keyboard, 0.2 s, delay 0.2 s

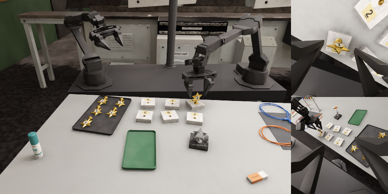R -139 270 957, 56 55 -61, -77 8 -63, 66. L 230 454 840, -1 100 -1, -96 -1 -28, 66. Camera 526, 0 49 87, 100 0 0

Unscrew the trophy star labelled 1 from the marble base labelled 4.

L> f2
